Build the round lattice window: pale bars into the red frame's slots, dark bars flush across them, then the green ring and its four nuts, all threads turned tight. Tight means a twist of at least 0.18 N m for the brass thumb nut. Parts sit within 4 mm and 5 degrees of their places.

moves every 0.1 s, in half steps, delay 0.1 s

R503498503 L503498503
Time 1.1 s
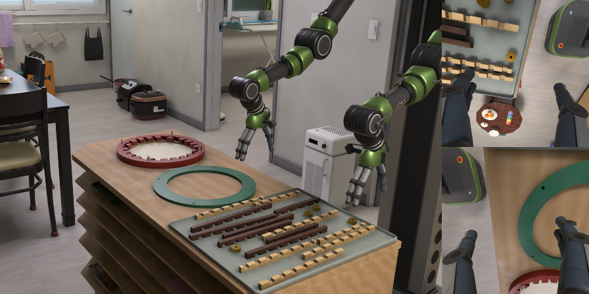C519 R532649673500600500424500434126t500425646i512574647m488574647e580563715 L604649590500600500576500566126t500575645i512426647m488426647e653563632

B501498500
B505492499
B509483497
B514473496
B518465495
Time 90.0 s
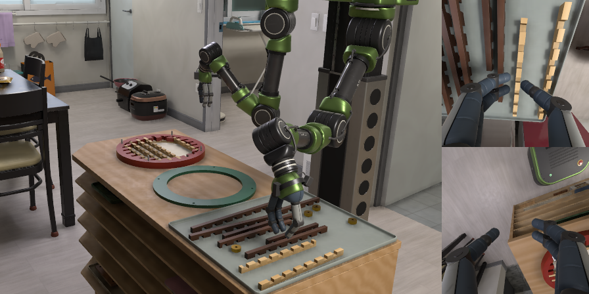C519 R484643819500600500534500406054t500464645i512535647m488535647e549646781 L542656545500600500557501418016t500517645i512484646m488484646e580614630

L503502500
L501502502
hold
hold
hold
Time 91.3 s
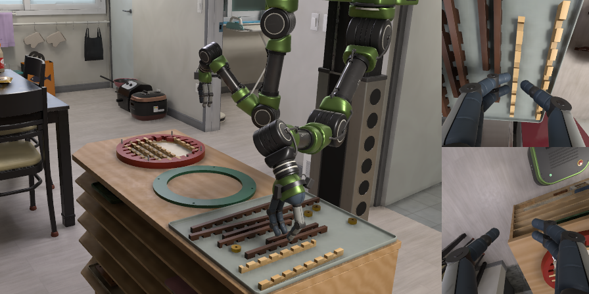C519 R484643819500600500534500406054t500464645i512535647m488535647e549646781 L542657545500600500558500418016t500517645i512484646m488484646e580614630

L503526503t500502500i500498500m500497500
L503550503
L503560503
L503552503
L501538502t500501500
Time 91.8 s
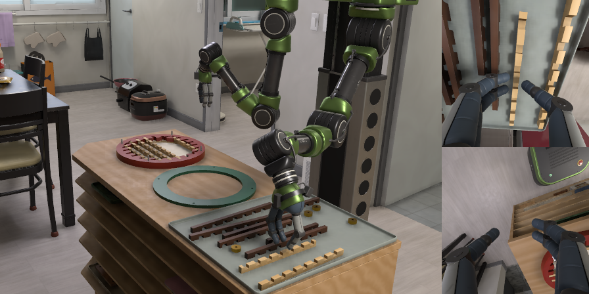C519 R484643819500600500534500406054t500464645i512535647m488535647e549646781 L542665545500600500558500418020t500519645i512482646m488482646e581615631

L501526502
L501514502
hold
hold
hold
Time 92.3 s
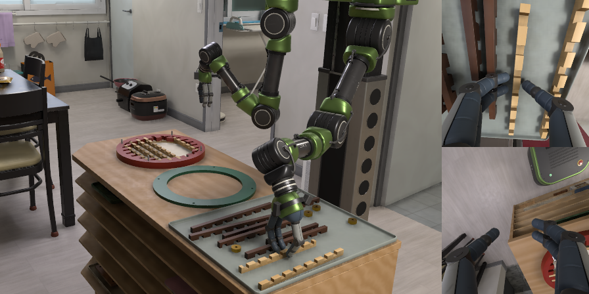C519 R484643819500600500534500406054t500464645i512535647m488535647e549646781 L542669545500600500558500418021t500520645i512482646m488481646e581615631

hold
L501500502t500496500i500504500m500504500
hold
L501502502t500496500i500504500
L501500502t500496500i500505500m500504500
Lt500496500m500504500
Lt500496500i500505500m500504500
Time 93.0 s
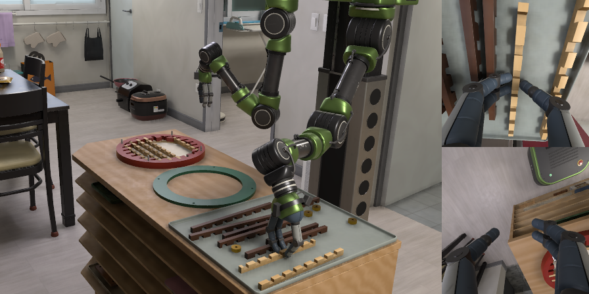C519 R484643819500600500534500406054t500464645i512535647m488535647e549646781 L542669545500600500558500418010t500514645i512487647m488487646e581615631

Lt500501500i500499500m500504500
Lt500498499i500502499m500501500
L501494502t500493497i500505498m500504498
L501486502t500488495i500509497m500506497
L501468502t500488495i500509496m500508496
L501452504
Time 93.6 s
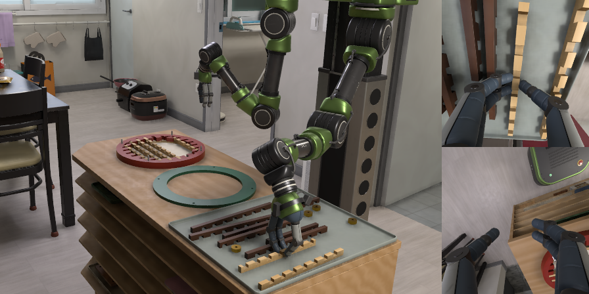C519 R484643819500600500534500406054t500464645i512535647m488535647e549646781 L542668545500600500558500418007t500513645i512488646m488488646e581615631

L495440519500502500500t500490496
L485436541500508500500
L470442579502518499500
L455452615502526499500
L442464646503534500500
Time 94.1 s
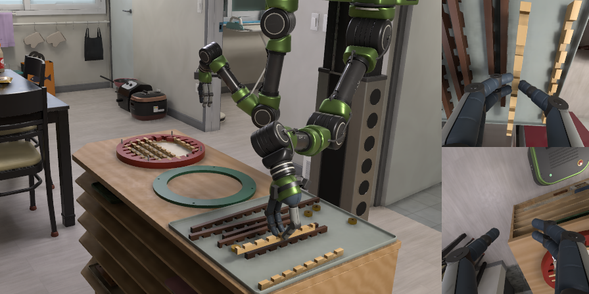C519 R484643819500600500534500406054t500464645i512535647m488535647e549646781 L538656555500600500551500414007t500512645i512488646m488488646e580620637

L436476662501536502500
L433488670501538502500
L431494671503540500500
L431498671503540500500
L433500670503540500500
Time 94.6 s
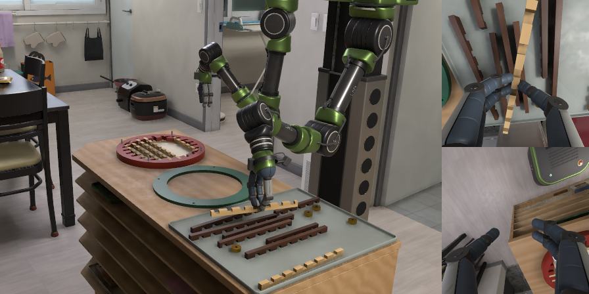C519 R484643820500600500534500406054t500464645i512535647m488535647e549646781 L526653585500600500530500405006t500512644i512489646m488488646e581631656

L433500670503540500500
L433500670503540500500
L431500671503538500500
L432500673503538500500
L433498670503540500500
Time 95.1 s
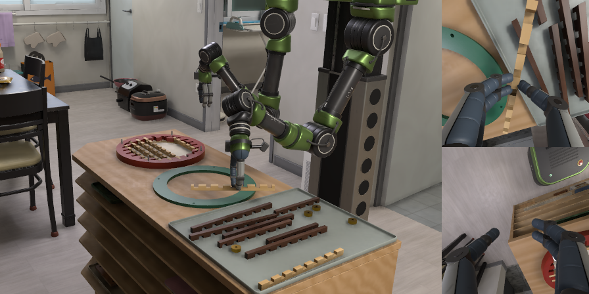C519 R484643820500600500534500406054t500464645i512535647m488535647e549646781 L512654619500600501503501400006t500512644i512489646m488488646e581636671

L433498670503540500500
L433500670503540500500
L433500670503538500500t500492497i500507498
L433500670503538500500t500493498i500506499m500506498
L433498670503540500500t500492497i500507498m500507497
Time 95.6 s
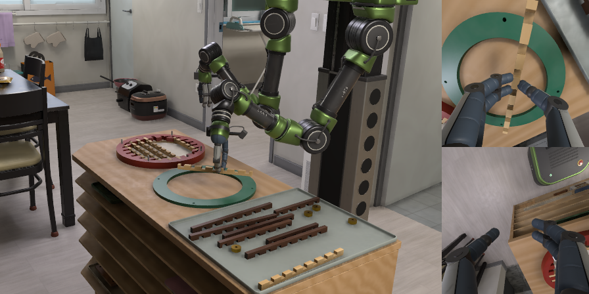C519 R484643820500600500534500406054t500464645i512535647m488535647e549646781 L496654656501600502473502404007t500512645i512489646m488488646e577636683

L433498670503540500500t500491496i500508497m500508497
L433498670503540500500t500490496
L434498668503538500500
L434498668503538500500
L434498668503540500500
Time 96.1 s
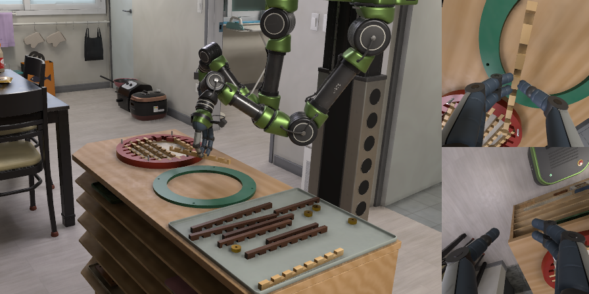C519 R484643820500600500534500406054t500464645i512535647m488535647e549646781 L484654687502600502451503413006t500512645i512489646m488488646e569631695

L433498670503540500500
L433498670503540500500
L433498670503538500500
L436502664503538500500
L440506653503536500500
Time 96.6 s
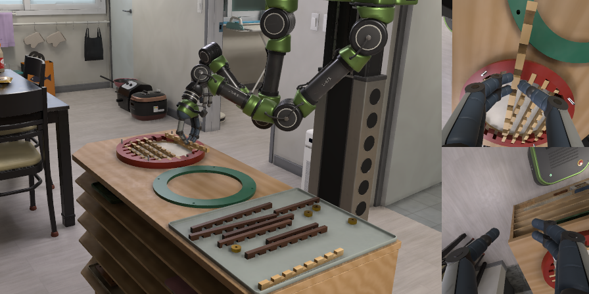C519 R484643820500600500534500406054t500464645i512535647m488535647e549646781 L470654721504600503429505430006t500512645i512489646m488488646e559621709

L453518625503530500500
L466530590503520500500
L481538549501512502500
L492540522
L499530506
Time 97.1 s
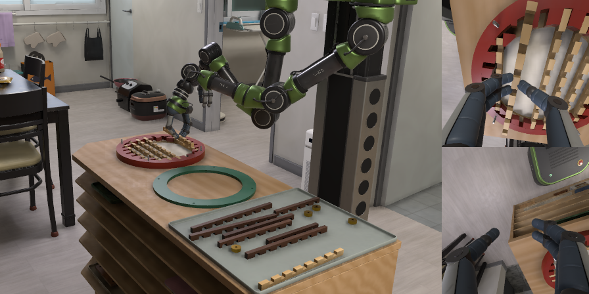C519 R484643820500600500534500406054t500464645i512535647m488535647e549646781 L462659742505600503418506443006t500512645i512489646m488488646e553612718

Lt500494498i500506498m500506498
L502508499
hold
hold
hold
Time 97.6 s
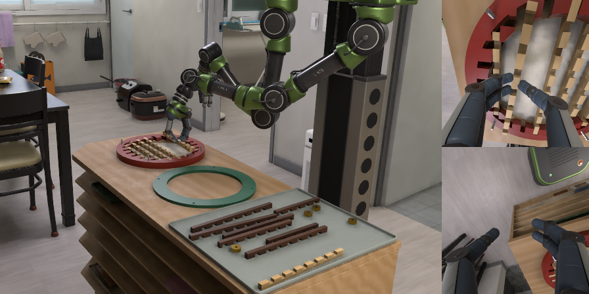C519 R484643820500600500534500406054t500464645i512535647m488535647e549646781 L461662742505600503418505443007t500513645i512489646m488488646e553612718

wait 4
L504498499
L506498498
hold
hold
hold
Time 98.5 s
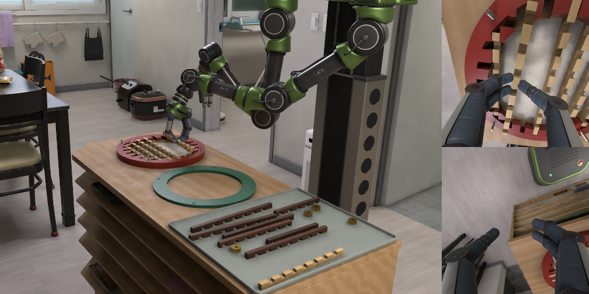C519 R484643820500600500534500406054t500464645i512535647m488535647e549646781 L462662742505600503418505443007t500513645i512489646m488488646e553612717

hold
L503498500500498500500
L503500500500496500500
L503500500500492500500
L504502502502490499500
L504502502502488499500
L504502502502488499500
